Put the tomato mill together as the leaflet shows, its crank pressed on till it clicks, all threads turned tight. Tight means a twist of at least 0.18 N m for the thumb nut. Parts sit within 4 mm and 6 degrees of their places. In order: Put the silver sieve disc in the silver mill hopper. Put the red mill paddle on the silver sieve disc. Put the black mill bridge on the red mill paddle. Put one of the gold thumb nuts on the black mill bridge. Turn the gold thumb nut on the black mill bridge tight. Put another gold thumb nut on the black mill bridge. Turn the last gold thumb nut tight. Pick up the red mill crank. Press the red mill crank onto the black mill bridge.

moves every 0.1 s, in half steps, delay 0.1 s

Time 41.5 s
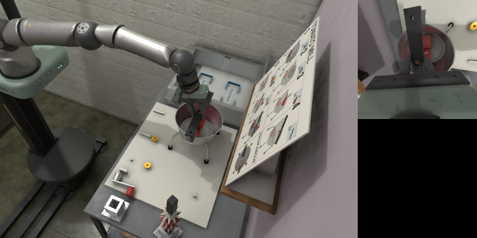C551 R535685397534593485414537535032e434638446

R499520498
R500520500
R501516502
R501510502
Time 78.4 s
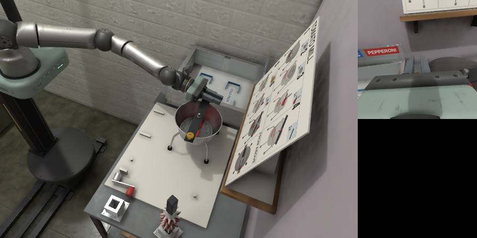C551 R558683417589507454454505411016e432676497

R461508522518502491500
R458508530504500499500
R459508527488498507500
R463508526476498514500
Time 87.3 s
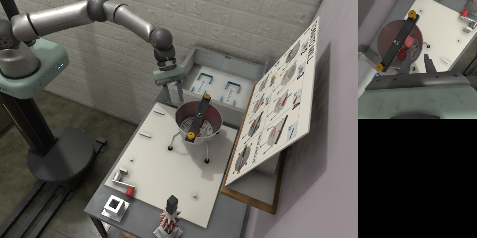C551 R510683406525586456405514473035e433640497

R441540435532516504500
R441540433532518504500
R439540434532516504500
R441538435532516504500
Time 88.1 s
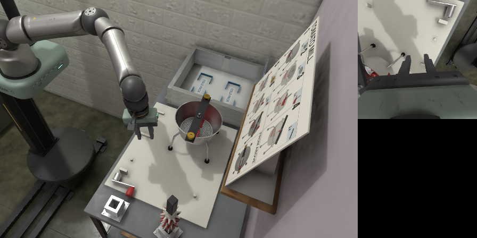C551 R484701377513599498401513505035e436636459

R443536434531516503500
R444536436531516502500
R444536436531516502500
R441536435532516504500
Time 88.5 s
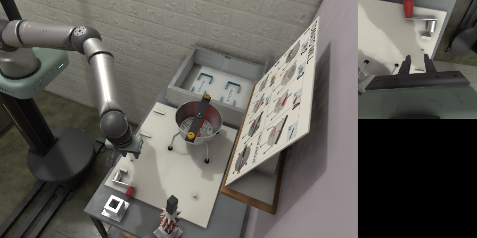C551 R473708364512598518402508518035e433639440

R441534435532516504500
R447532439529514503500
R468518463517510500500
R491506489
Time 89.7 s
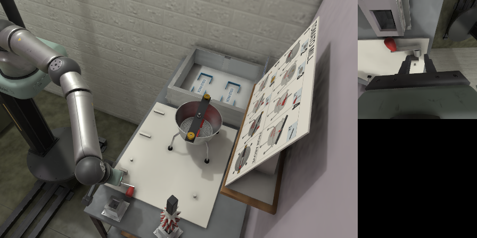C551 R461720352512591539404500529035e419650410

R502536510
R500516504
R501506502
hold
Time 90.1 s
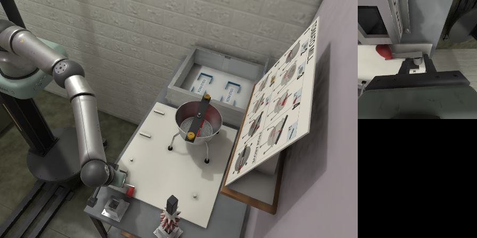C551 R462727354511591539404500528035e421655412

R500500500500498500465
hold
hold
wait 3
R504462505495498498500
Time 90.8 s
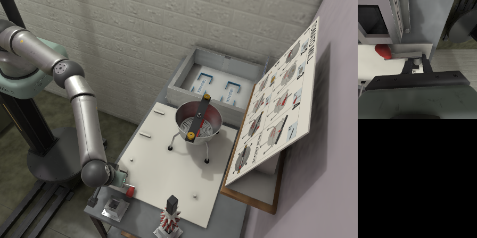C551 R462727354511591540404500528023e421655412

R510424509491494495500
R523410519484488492500e530440559
R533420523477482490500e535444576
R540426529472480490500e532442584
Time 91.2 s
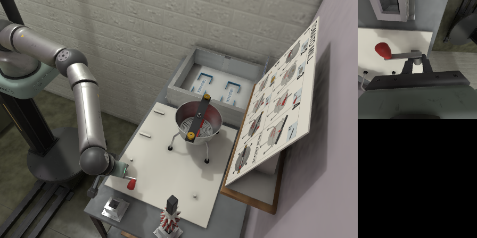C551 R465712356514594532402507521023e427642424

R538432530473480487500e527450582
R538444530473480487500e521458580
R538456530471480488500e519466579
R538466530473480487500
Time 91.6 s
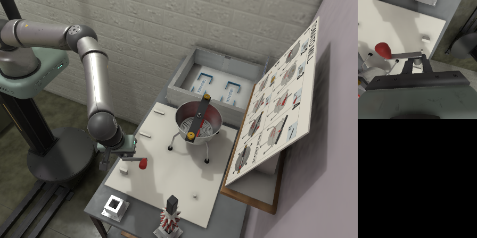C551 R474698363519597513402519502023e432632442

R540472529473480487500
R539480527471480488500
R540484529471478488500
R540488529473480487500
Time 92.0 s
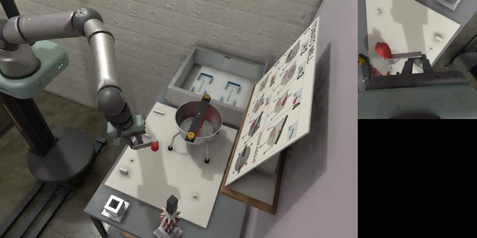C551 R483693370528596496406527482023e434628458

R540490529472480485500
R539490532473480487500
R541488531473480487500
R541490531471480488500e500506558
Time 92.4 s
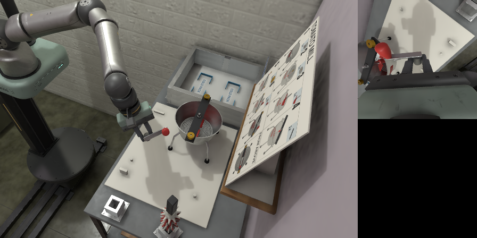C551 R492690377540590482413531461023e434627472

R539490532471480488500e500510558
R541488531472480485500e498508553
R540488529472480485500
R539490532473480487500
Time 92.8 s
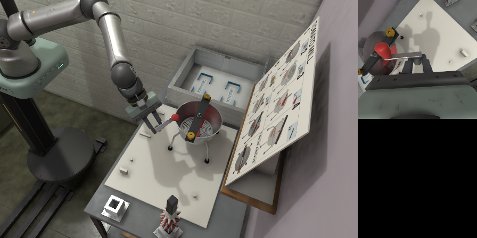C551 R500688384553580471424529442023e433629484

R540488536473480487500
R541488533473480487500
R541488533473478487500
R539486534472478485500e499534539
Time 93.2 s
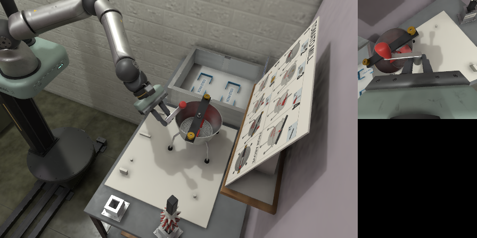C551 R508685390563569466435523427023e432631491

R539486534472480485500
R542488535471480488500
R539488534471480488500
R538486536472480485500
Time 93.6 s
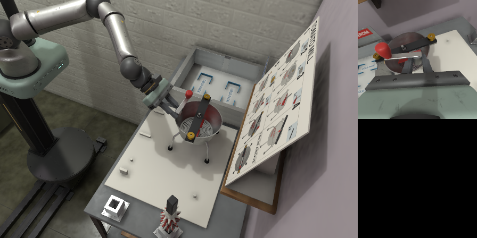C551 R519682399577553463452509413023e431641501

R535488533475480486500
R522494521485488491500
R507498506
R500498500500500500500
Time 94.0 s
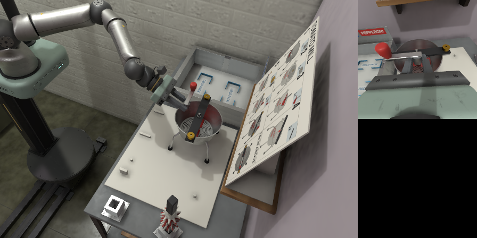C551 R524680405584541466462500407023e431649504

hold
hold
R524500490500498500500
R546502481
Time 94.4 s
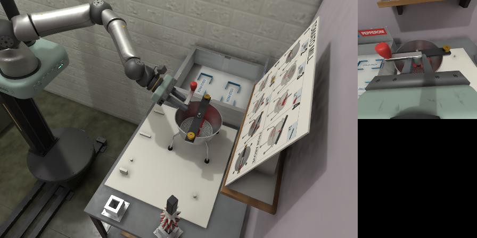C551 R524680405584541466462499407023e431648504

R554502478500498500500e516506455
R549500482500498500500e513508458
R532506487e510508470
R515510494e504508488
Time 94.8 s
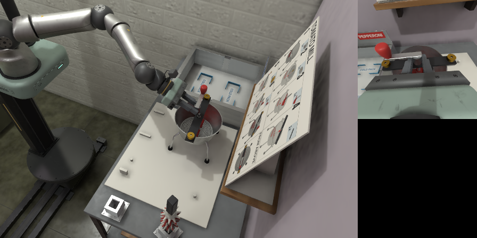C551 R535680401585541467464499407023e435649495

R504512499e501510497
R501516502
R500516500
R500516500
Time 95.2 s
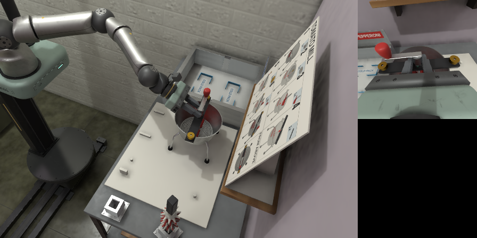C551 R537684400585541467464499407023e435652493

R500510500
hold
hold
R500512500
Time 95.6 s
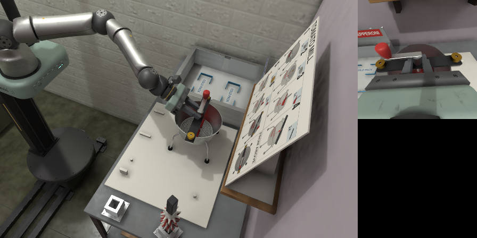C551 R537685400585541467464499407023e435653493

R500526500
R500538500
R502548499
R502550499
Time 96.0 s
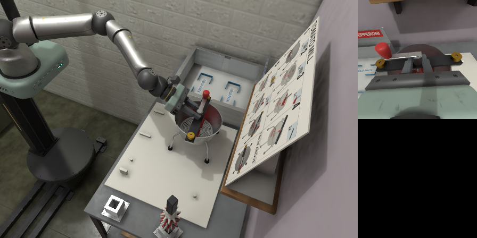C551 R537686400586539467464500407023e435655493

R502546499
R500522500
R500498500
R500494500
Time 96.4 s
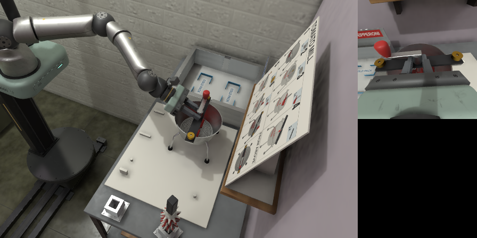C551 R537687400586539467464499407023e435654493

hold
hold
R500496500
hold
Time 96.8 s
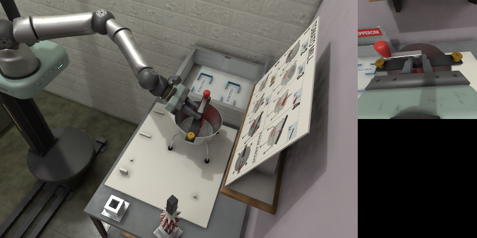C551 R537686400585541467464499407023e435653493

hold
R500498500
hold
R500498500
R500498500
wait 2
R500492500
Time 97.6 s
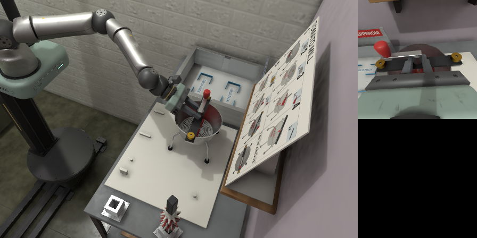C551 R537685400585541467464499407023e435652493

R500488500
R500490500
hold
hold
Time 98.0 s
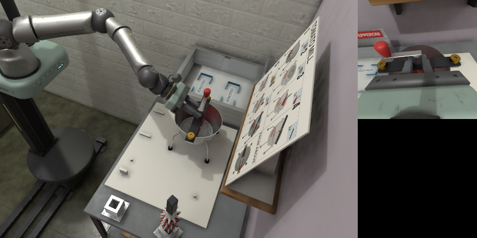C551 R537684400585541467464499407023e435651493

hold
hold
hold
R498502501
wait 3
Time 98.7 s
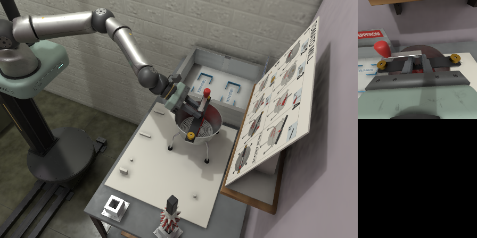C551 R537684400585541467464499407023e435651493

R500506500
R500514500500500500513
hold
R500502500
hold
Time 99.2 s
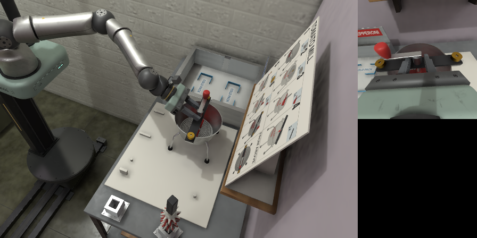C551 R537686400585541467464499407036e435652493

R497500503500498500500
R476488514501494502500e495500519
R461476526500488504500e490486530
R477466529500478506500e496472506
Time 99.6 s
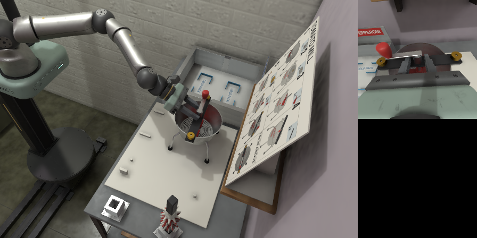C551 R535685401585542469466499406036e435652495

R505460522500470506500
R515460516501468508500
R516462519501468508500
R515470520501468508500
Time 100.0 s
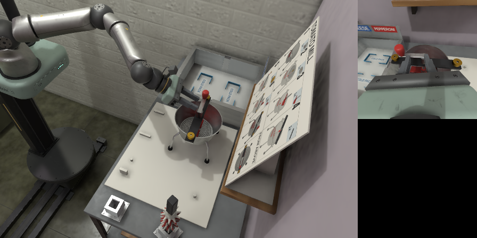C551 R534675407588547489489498401036e435644490

R515480520499468509500
R515488520501466508500
R515496520501466508500
R516502519501468508500
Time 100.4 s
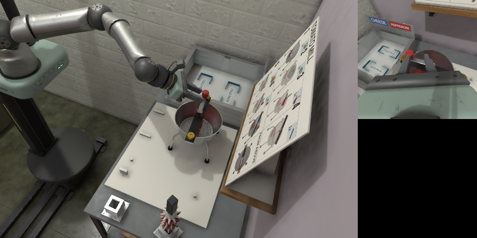C551 R537672411585552508511498401036e436641482

R520508522501470508500
R525520520500478506500
R533526513
R540518492500510500500
